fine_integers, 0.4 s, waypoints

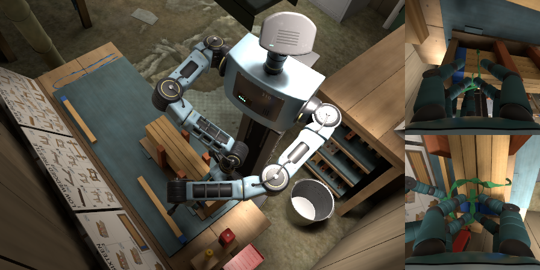R 401 36 208, 31 -16 -94, -90 28 -34, 18, tips 18 -18 131, 19 17 131, -19 9 128, -19 -8 127. L 478 6 201, -37 2 -93, -5 -100 0, 26, tips 19 21 131, 19 -21 131, -19 -8 128, -19 9 128. Base. Camera 829 253 1414, -42 -27 -87, -62 78 5
40137,3629,20752,-17274,23852,-4690,1848,1840,-1792,13124,1857,1676,13093,-1857,899,12823,-1857,-844,12734,47780,649,20075,-30750,814,5937,2589,1857,2105,13148,1857,-2104,13129,-1857,-841,12767,-1857,914,12795,0,0,0

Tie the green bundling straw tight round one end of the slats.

40251,2627,20899,-17288,24609,-3567,1886,1840,-1786,13128,1857,1665,13098,-1857,-425,12132,-1857,411,12072,47569,1172,20134,-30734,818,6093,2571,1857,2114,13151,1857,-2126,13135,-1857,412,12100,-1857,-393,12100,-1,-3,0
